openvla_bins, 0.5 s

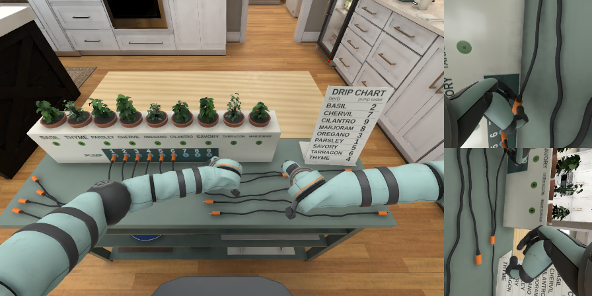R 236 84 604, 57 28 77, -45 -68 58, 8, tips 15 25 91, 15 54 92, 5 37 62. L -61 87 719, -60 44 67, -21 72 -66, 1, tips 15 -30 89, 15 -50 91, 6 -37 53. Base. Head 0 45. Camera 1411, 0 -65 -76

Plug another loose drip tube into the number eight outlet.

128 128 128 128 128 128 27 128 128 128 128 128 128 128 128 128 120 121 124 121 182 178 0 128 128 128 128 128 128 128 128 128 128 128 128 128 128
